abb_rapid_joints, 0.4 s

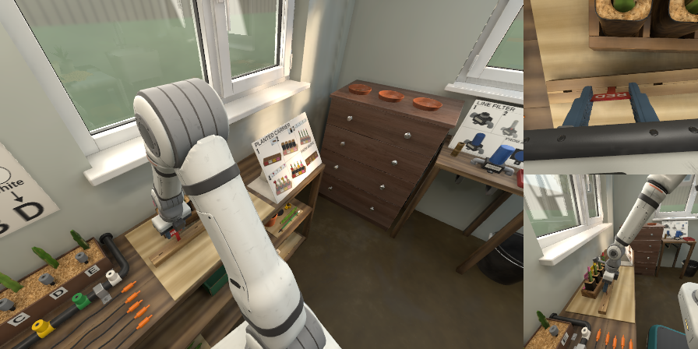R joints -8 26 123 6 16 -11, 548 78 92, 26 7 -96, 22 -97 -1, 45. Torso joints 408. Camera -7 100 730, 63 -45 -64, -59 -81 0
MoveAbsJ [-8.3,25.7,122.7,6.4,15.8,-10.5], vmax, fine, tool0;
g_MoveTo 44.9;
Set_torso [407.8];

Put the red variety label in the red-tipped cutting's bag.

MoveAbsJ [-7.3,17.9,119.4,4.4,27.0,-9.2], vmax, fine, tool0;
g_MoveTo 37.2;
